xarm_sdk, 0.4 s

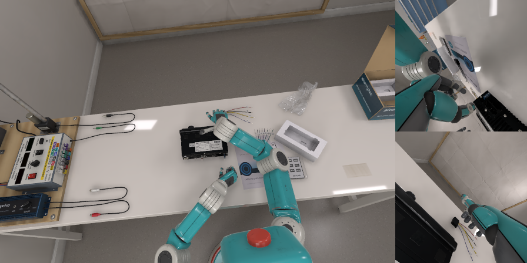R 444 -338 96, 19 -5 -98, 65 -74 16, 0, tips 42 63 53, 15 53 69, 3 55 73, -9 52 70, -21 45 60. L 310 -225 61, 66 -54 -52, 68 72 10, 10, tips 9 -17 82, 10 -45 83, 4 -29 49, -6 -27 44, -14 -25 40. Camera 181 4 808, 36 -33 -87, -77 -64 -7
right.set_servo_cartesian([444.3, -337.8, 96.0, 170.5, -6.0, 42.1])
right.set_gripper_position(0)
right.move_thumb(41.9, 62.8, 53.2)
right.move_index(15.1, 52.7, 69.4)
right.move_middle(2.9, 55.2, 73.0)
right.move_ring(-9.1, 51.6, 69.7)
right.move_little(-21.2, 45.0, 59.9)
left.set_servo_cartesian([310.2, -224.5, 61.1, 168.9, 57.8, 127.3])
left.set_gripper_position(133)
left.move_thumb(9.5, -17.1, 82.3)
left.move_index(9.9, -44.8, 82.9)
left.move_middle(4.0, -29.0, 49.3)
left.move_ring(-6.2, -26.7, 44.1)
left.move_little(-14.4, -25.3, 39.7)

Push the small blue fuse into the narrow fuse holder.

right.set_servo_cartesian([443.6, -338.4, 81.1, 170.5, -5.9, 42.0])
right.move_index(15.2, 52.6, 69.4)
right.move_middle(2.9, 55.1, 73.0)
right.move_ring(-9.2, 51.5, 69.7)
right.move_little(-21.3, 45.0, 59.8)
left.set_servo_cartesian([310.0, -224.9, 46.1, 168.8, 57.8, 127.3])
left.set_gripper_position(134)
left.move_thumb(9.5, -17.0, 82.3)
left.move_index(9.8, -45.1, 82.9)
left.move_middle(4.0, -28.9, 49.4)
left.move_ring(-6.2, -26.9, 43.6)
